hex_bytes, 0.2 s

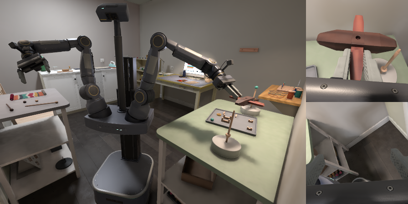R -586 124 696, 55 57 -61, -83 42 -36, 110. L 413 199 640, 44 55 -71, -85 0 -52, 21. Base. Camera 444, 1 35 94, 100 -1 0

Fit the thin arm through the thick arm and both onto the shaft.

8028018038008008000008929018C077E7EA85DFFF800800800
